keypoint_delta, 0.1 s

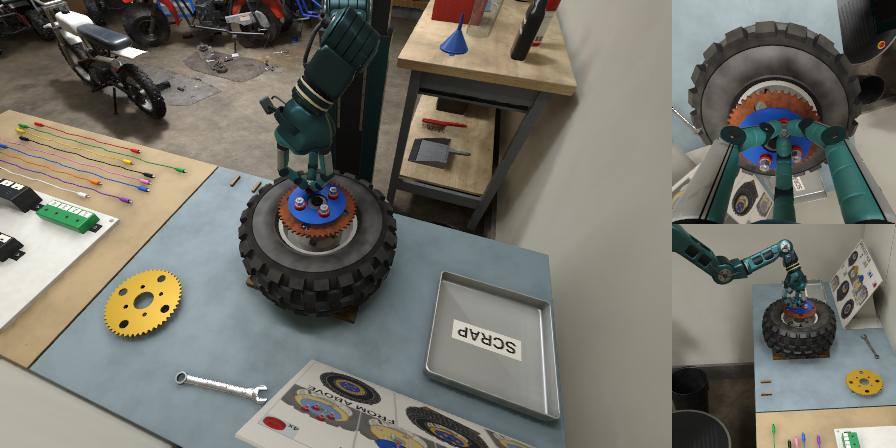R -46 396 434, 0 100 1, 94 0 34, 7, tips 0 -12 152, 10 6 151, -10 6 152. Base. Camera 615, 1 77 64, 100 -1 0

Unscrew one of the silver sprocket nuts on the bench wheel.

R500500501512500492491500507t500518490i479488485m522487484 B500500500
